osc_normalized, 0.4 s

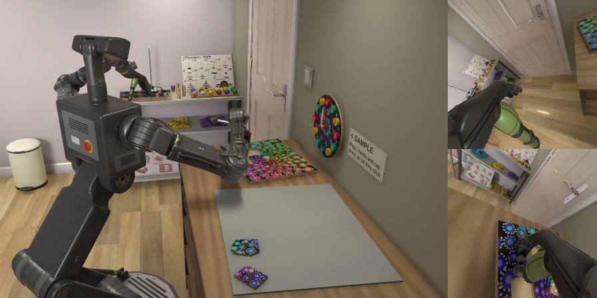R 562 -199 35, -1 0 -100, 89 45 -1, 24, tips 15 27 125, 24 67 125, 6 67 125, -10 41 62, -22 40 56. L 413 270 234, 0 0 -100, -100 0 0, 96, tips 15 12 123, 21 -106 124, 4 -106 125, -13 -107 122, -28 -104 102. Base. Camera -719 -1185 748, 70 59 -40, 64 -77 0

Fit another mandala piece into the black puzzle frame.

[-0.002, -0.002, 0.020, 0.000, 0.000, 0.000, 0.47, 0.000, 0.000, 0.000, 0.000, 0.000, 0.000, 0.000, -0.011, 0.000, 0.000, 0.000, 0.009, -0.002, -0.001, 0.011, 0.000, 0.000, 0.000, 0.000, 0.000, 0.000, -1.00, 0.000, 0.000, 0.000, 0.000, 0.000, 0.000, 0.000, 0.000, 0.000, 0.000, 0.000, 0.000, 0.000, 0.000, 0.000, 0.000, 0.000, 0.000]
